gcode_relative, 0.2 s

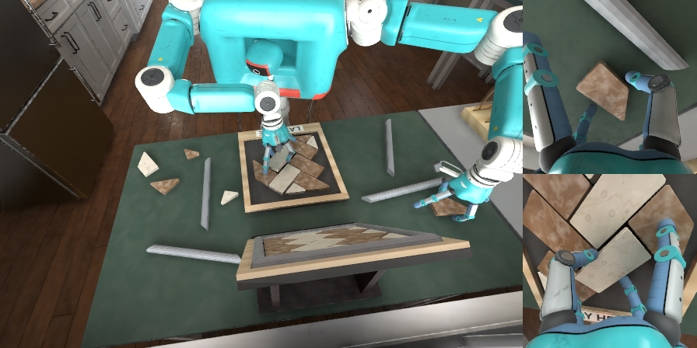R 334 77 39, 8 19 -98, -42 -88 -21, 48, tips 0 -30 123, 80 0 120, 0 31 123, -85 0 117. L 412 572 17, 0 0 -100, -96 -28 0, 62, tips 0 37 123, 96 0 109, 0 -38 123, -96 0 109. Base. Camera 832 152 629, -57 -16 -81, -21 98 -5

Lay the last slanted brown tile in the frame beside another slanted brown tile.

T1 G91 G1 X1.0 Y1.0 Z-3.8 A-0.1 B0.1 C-0.5 S32.6
T1 M100 (thumb) 0.0 -1.2 0.3
T1 M100 (middle) 0.0 2.1 0.1
T1 M100 (ring) -2.6 0.0 -2.5
T2 G91 G1 X-0.1 Y0.2 Z-0.8 A0.0 B0.0 C0.0 S39.3
T2 M100 (thumb) 0.0 -7.0 0.0
T2 M100 (middle) 0.0 8.0 0.0
